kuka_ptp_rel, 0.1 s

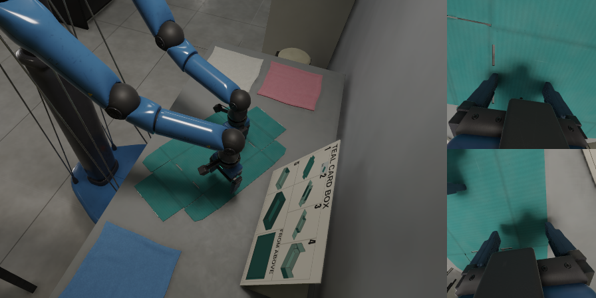R joints -8 33 49 2 -86 -54, 598 -137 48, -6 3 -100, 87 -48 -7, 94. L joints -18 32 46 0 -78 -11, 576 53 15, 0 0 -100, -49 -87 0, 94. Torso joints 764. Base. Camera 721 -658 934, -15 58 -80, 94 33 6

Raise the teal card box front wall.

R: PTP_REL {A1 -0.16, A2 2.20, A3 -4.82, A4 -0.02, A5 2.86, A6 0.05}
L: PTP_REL {A1 0.01, A2 0.06, A3 -0.13, A4 0.01, A5 0.06, A6 -0.02}
L: GRIP(94.0)
